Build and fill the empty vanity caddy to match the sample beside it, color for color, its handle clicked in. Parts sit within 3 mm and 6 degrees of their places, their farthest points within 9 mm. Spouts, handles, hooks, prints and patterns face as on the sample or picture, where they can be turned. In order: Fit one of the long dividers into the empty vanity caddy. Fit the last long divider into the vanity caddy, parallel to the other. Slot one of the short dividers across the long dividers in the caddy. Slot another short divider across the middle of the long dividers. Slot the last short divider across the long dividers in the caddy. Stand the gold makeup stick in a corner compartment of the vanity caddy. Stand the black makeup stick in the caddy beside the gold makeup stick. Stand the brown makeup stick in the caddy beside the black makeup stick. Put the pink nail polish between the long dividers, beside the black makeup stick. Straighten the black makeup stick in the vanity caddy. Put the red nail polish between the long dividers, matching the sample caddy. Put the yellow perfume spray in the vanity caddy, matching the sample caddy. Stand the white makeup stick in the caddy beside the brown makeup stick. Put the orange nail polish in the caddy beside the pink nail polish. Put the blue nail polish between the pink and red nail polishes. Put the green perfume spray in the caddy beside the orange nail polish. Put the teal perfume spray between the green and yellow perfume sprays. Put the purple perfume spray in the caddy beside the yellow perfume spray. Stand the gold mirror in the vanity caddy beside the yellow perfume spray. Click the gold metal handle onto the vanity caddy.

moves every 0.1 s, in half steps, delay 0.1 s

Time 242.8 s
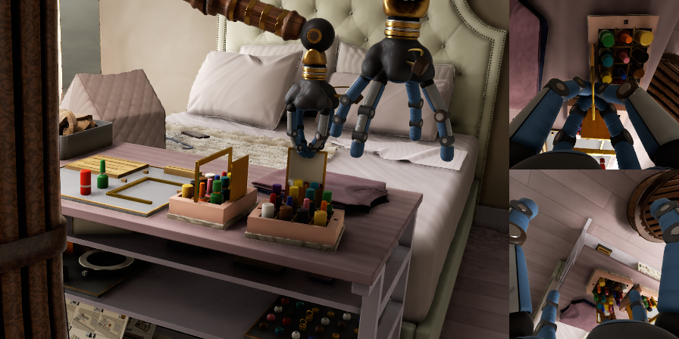C515 R566554524500600500422500563195t500390679i609500679m500609679r391500679e536477424 L539586628501600499549499413002t500509678i513499678m502488678r490500678e440486647

L497508500t501470477
L497504500t501470477
Lt501470477
Lt501470477
Lt501470477i462509469
L497498500t501470477
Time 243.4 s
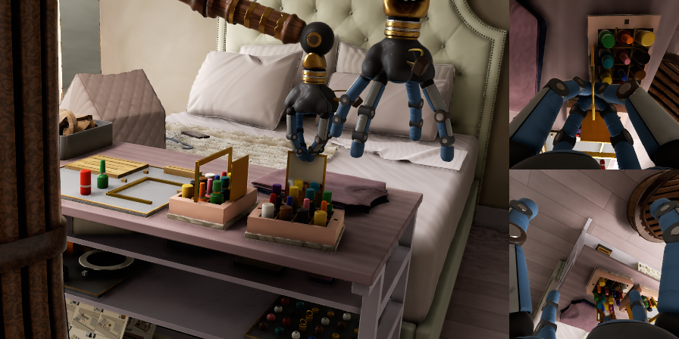C515 R566554524500600500422500563195t500390679i609500679m500609679r391500679e536477424 L539588628501600499549499413002t500509678i513499678m501488678r490500678e440487646

L497508500t501470477
L496518499t501470478m491538469
L496524499t501470478
L497524500t502470478i462509470
L497522500t502470478
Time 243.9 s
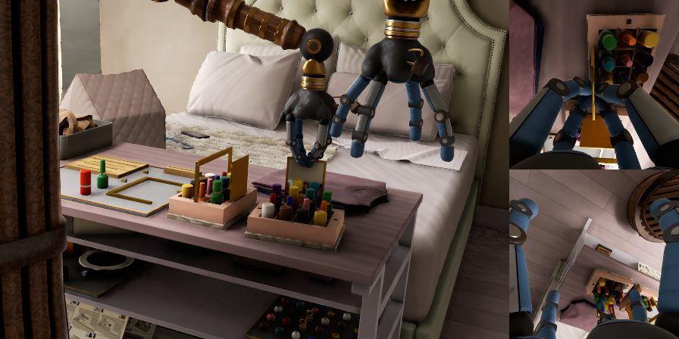C515 R566554524500600500422500563195t500390679i609500679m500609679r391500679e536477424 L539594629500600499549499413002t500509678i513499678m501488678r490500678e440489643

L496516499t502470477
L496510499t502470477
L497506500t502470477
L497502500t502470477
Lt502470477i463510470
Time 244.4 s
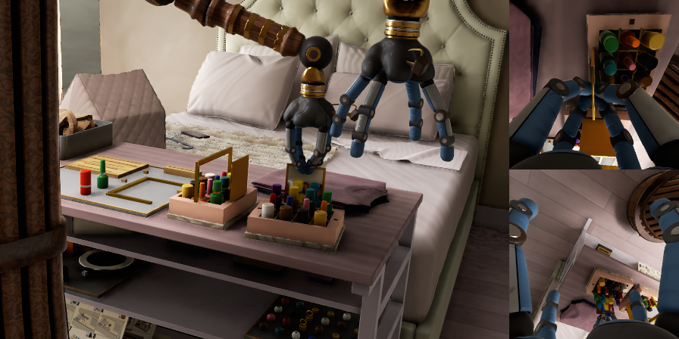C515 R566554524500600500422500563195t500390679i609500679m500609679r391500679e536477424 L539596629501600499549499413002t500509678i513499678m501488678r490500678e441491642

Lt502470477m490538469
Lt502470477
Lt501476484i471503479m496530479r533500474
Lt500492495i489503494m497511494r512500493
Lt500501500i501500500m500499500r499500500
L496500499t500501500r499500500
Lt500501499i501501499m499499499r499500499
L496498499t500502499i501501499m499499499r498500499e510492496
L496496499t500507500i505501500m499495500r494500500
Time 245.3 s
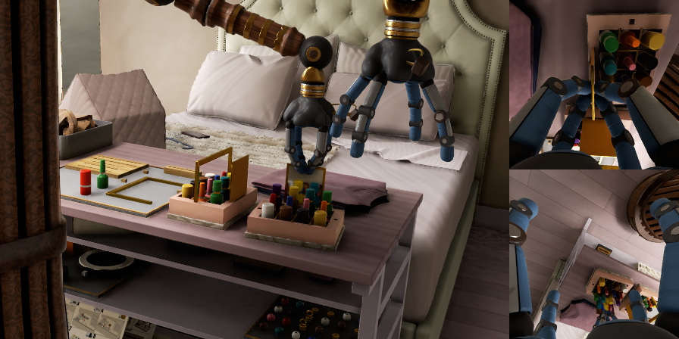C515 R566554524500600500422500563195t500390679i609500679m500609679r391500679e536477424 L539596628500600499549499413008t500513678i515498678m502485678r487500678e441490642

L497488500t500514500i513502500m498487500r487500500
L494476500t500517500i517502501m498484501r484500501
L489462503t500510500i511501501m499490501r489500501
L480454506i503500501m499496501r495500501
L473460507t500499500
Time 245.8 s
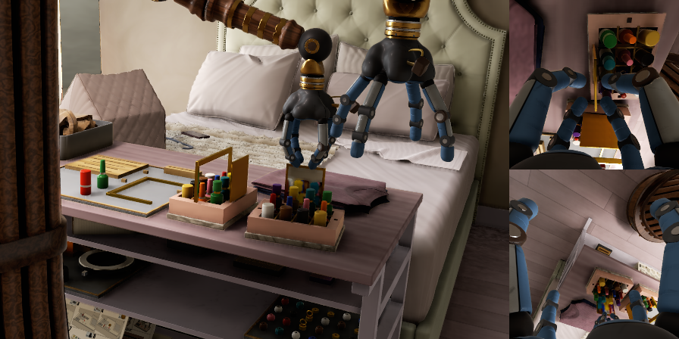C515 R566554524500600500422500563195t500390679i609500679m500609679r391500679e536477424 L538589629501600500549499413038t500529679i530500679m500471679r472500679e438488647

L470470510501500501500t500499500m500501500
L473484510
L480492506
hold
L494498500
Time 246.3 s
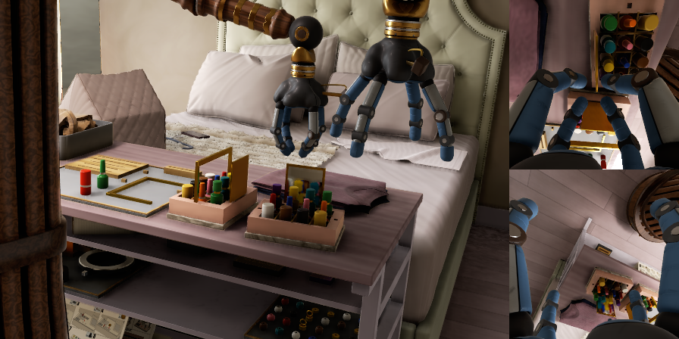C515 R566554524500600500422500563195t500390679i609500679m500609679r391500679e536477424 L532585631500600500549500413037t500528679i528500679m500472679r472500679e433487652

Le511492497
hold
hold
Li501500501r499500500
Lt500512504i516500505m500488504r483500505
Lt500536508i548500508m500462508r444500507
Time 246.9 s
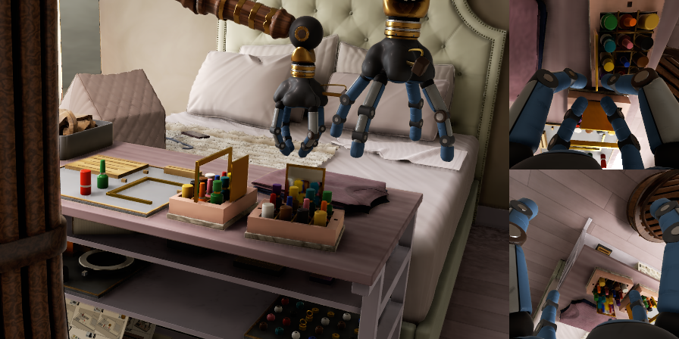C515 R566554524500600500422500563195t500390679i609500679m500609679r391500679e536477424 L532585631500600500549500413037t500528679i529500679m500472679r472500679e433486652

Lt500558506i591500494m500435504r404500492
Lt500564498i591500482m500431497r405500478
Lt500548493i572500473m500451492r438500476
Lt500527493m500475493
Lt500511496i517500488r485500489
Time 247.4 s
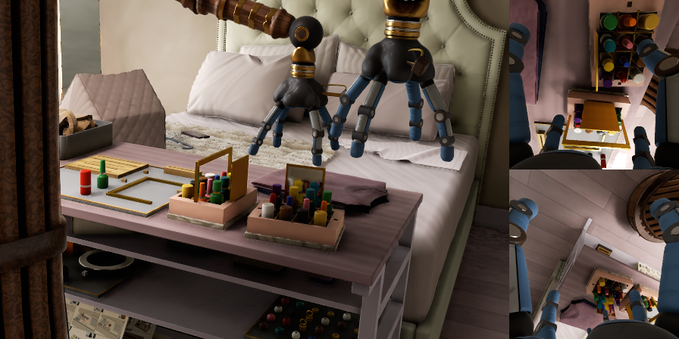C515 R566554524500600500422500563195t500390679i609500679m500609679r391500679e536477424 L532585631500600500549500413189t500604681i635500667m500396681r366500667e433486652

Li507500494r490500492
hold
Rt500504500i496500500m500496500r504500500 L494494500t500488500m500504500
Rt500510500i490500500m500490500r510500500 L492484503500498500500t500485500m500510500
Rt500512500i488500500m500488500r512500500 L479474507m500512500
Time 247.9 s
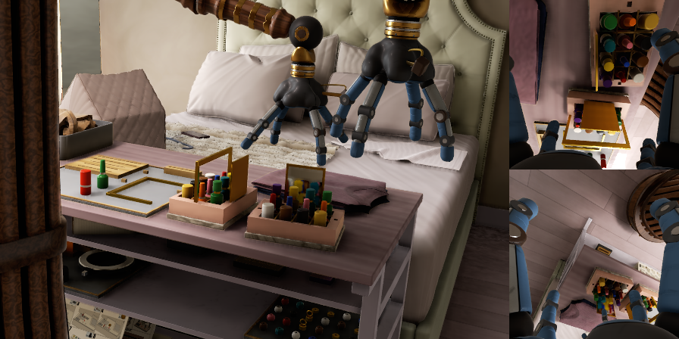C515 R566554524500600500422500563195t500393679i607500679m500607679r393500679e536477424 L532585631500600500549500413191t500604679i646500658m500393679r354500658e433485653

Rt500510500i489500500m500489500r511500500 L455470514500494500500t500493500m500511500
Rt500507500i489500500m500489500r511500500 L432474523500490500500t500495500m500511500
Rt500505500i489500500m500489500r511500500 L412486531499488501500t500496500m500511500e427502545
Rt500505500i489500500m500489500r511500500 L401498537499486501500t500495500m500511500e417506544
Rt500506500i489500500m500489500r511500500 L398504537499486501500t500494500m500511500e411512538
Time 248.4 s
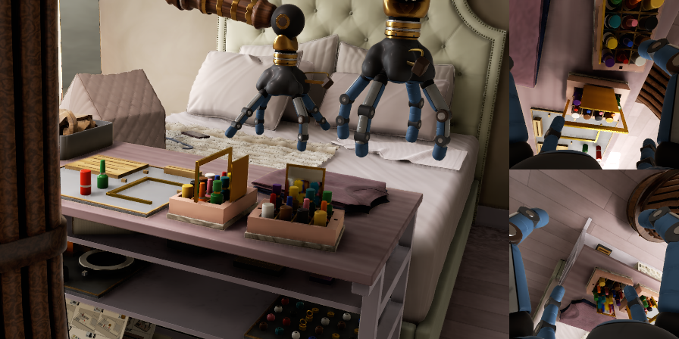C515 R566554524500600500422500563162t500407679i589500679m500589679r411500679e536477424 L516579637500600501556500417160t500591679i646500658m500412679r354500658e414486665

Rt500507500i489500500m500489500r511500500 L400510536499486501500t500493500m500511500e410514531
Rt500508500i489500500m500489500r511500500 L400514536499486501500t500492500m500511500e411512527
Rt500509500i489500500m500489500r511500500 L400518536500486503500t500492500m500511500e411512521
Rt500509500i489500500m500489500r511500500 L401520537500486503500t500492500m500512500e411512516
Rt500509500i488500500m500488500r512500500 L401522537499486501500t500492500m500512500e408512510
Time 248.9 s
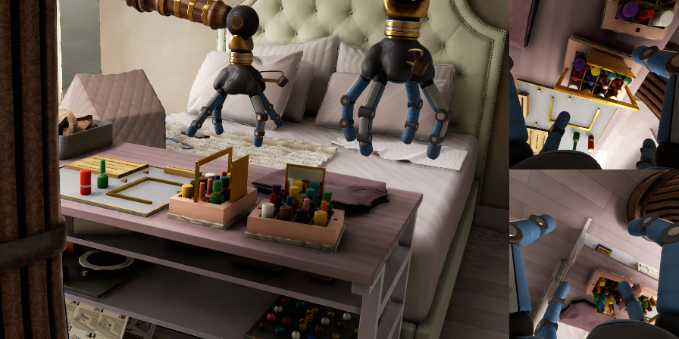C515 R566554524500600500422500563135t500419679i573500679m500573679r427500679e536477424 L489583647501600500567500426133t500580679i646500658m500428679r354500658e387490672

Rt500509500i488500500m500488500r512500500 L401526537500488500500t500492500m500512500e410510506
Rt500509500i488500500m500488500r512500500 L401528534500488500500t500492500m500512500e411508502
Rt500511500i487500500m500488500r512500500 L403528533500486503500t500490500m500512500e414510496
Rt500512500i487500500m500487500r513500500 L404530534500486503500t500489500m500513500e417508493
Rt500512500i487500500m500487500r513500500 L405532536499486501500t500488500m500513497e417504490
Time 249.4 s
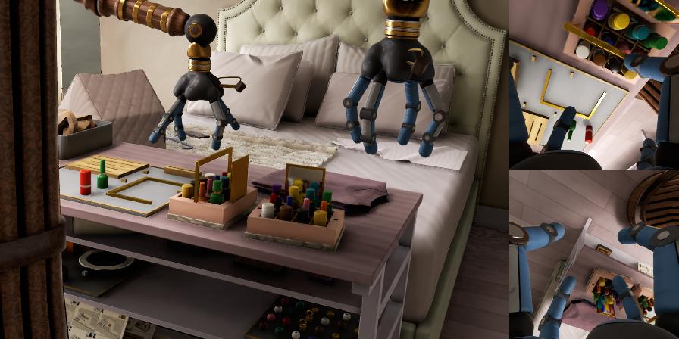C515 R566554524500600500422500563102t500434679i555500679m500556679r444500679e536477424 L463590657500600500576500435102t500567679i646500658m500445679r354500658e360492672

Rt500512500i487500500m500487500r513500500 L405534536500486500500t500488500m500513492e417502488
Rt500513500i487500500m500487500r513500500 L404536534500488500500t500488500m500512489e421502483
Rt500513499i487500499m500487499r513500499 L407538534500488500500t500487498m500512486e426504480
Rt500513499i487500499m500487499r513500499 L408542536500486500500t500487493m500511490e432504478
Rt500513500i487500500m500487500r513500500 L410548531500486503500t500488490m500511495e438506475
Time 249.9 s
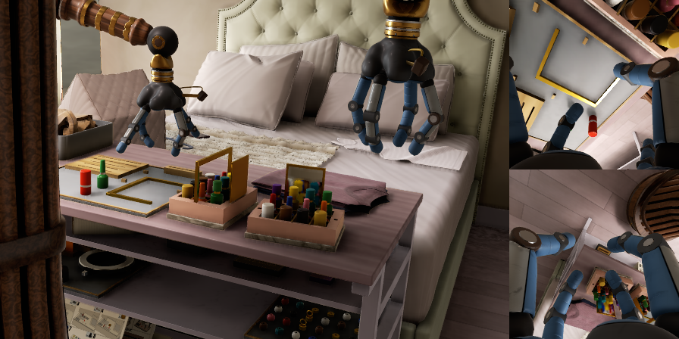C515 R566554524500600500422500563064t500453679i536500679m500537679r463500679e536477424 L437601666501600500584499445063t500548678i646500658m500465666r354500658e337493667

Rt500512500i489500500m500489500r511500500 L412552531501488501500t500490489m500510499e439522462
Rt500511500i495500500m500495500r505500500 L421556529500490500500t500488490m500505500e442542448
Rt500512500i496500500m500496500r504500500 L435562523500492500500t500490494m500505500e462540453
Rt500505498i491500496m500491496r509500496 L455562514500494500500t500492497e484528470
Rt500501500i499500500m500498500r502500500 L476558507t500495499e504524484
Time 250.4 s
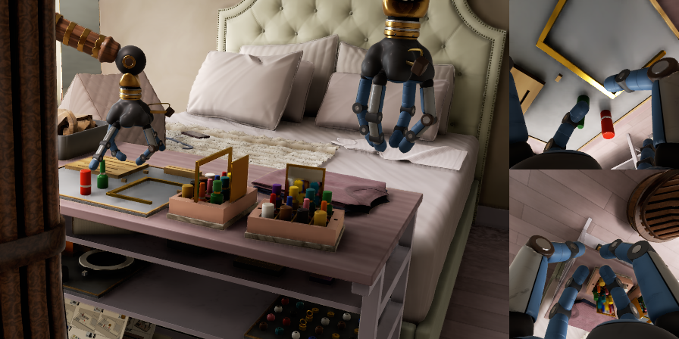C515 R565554524500600500422500563034t500472679i525500679m500525679r475500679e536477424 L417617674500600499589499454034t500529664i646500658m500476663r354500658e324501656

Rt500503500 L492548503t500496499e514522491
Rt500508497i491500495m500491495r509500495 L499534499t500496500e514516494
Rt500500501i502500501m500502501r498500501 L499518499t500498499m500502499
Rt500500501i501500500m500501500r499500500 L499506499t500497498i498500501m500505497r503500503
Rt500507497i491500495m500491495r509500495 L499500499t500498500i500501500m500500499r500499500
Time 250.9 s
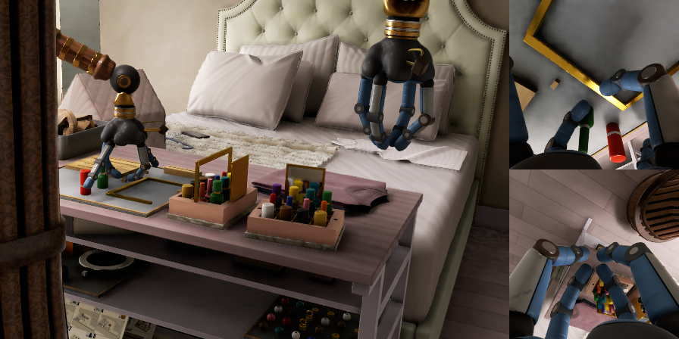C515 R566554524500600500422500563023t500476678i519500677m500519677r481500677e536477424 L415627675500600499589500454026t500524663i646500658m500478663r354500658e327504654

Rt500500501i503500501m500503501r497500501 Lt500499501i501500499m500499501r500500499
Rt500500501i504500502m500504502r496500502 Lr499500499
Lr497500497
Lm500499500
L500500500
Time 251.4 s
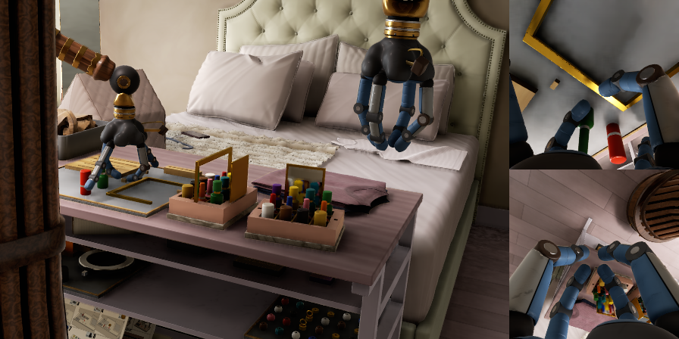C515 R566554524500600500422500563027t500476679i523500678m500523678r477500678e536477424 L415627675500600500589500454025t500522663i646500657m500478663r357500660e327505654

hold
hold
hold
L499512499
L500524497501498501500
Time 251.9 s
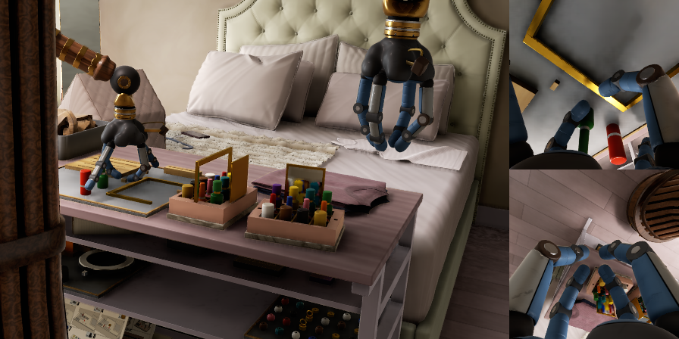C515 R566554524500600500422500563027t500476679i524500679m500523679r477500679e536477424 L415628675500600500589500454025t500522663i646500657m500478663r356500660e327505654

L500528497
L497522500
L497516500
L499510499
hold
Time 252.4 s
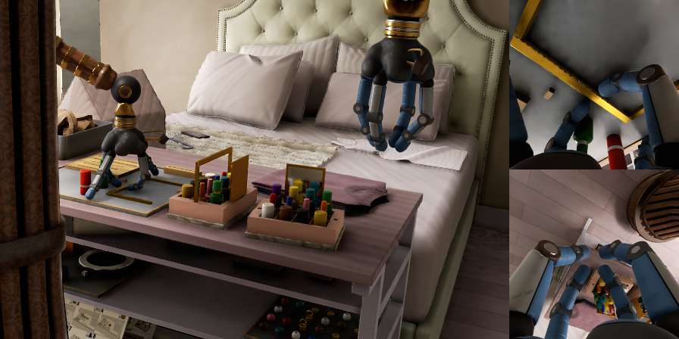C515 R566554524500600500422500563027t500476679i524500679m500523679r477500679e536477424 L415633674499600500589500455025t500522663i646500657m500478663r356500660e330508652

Lr498500498
hold
Lr497500497
Lt500498500m500503500
Lt500495500m500505500r497500497
hold
Lt500495500m500505500
Lt500495500m500505500
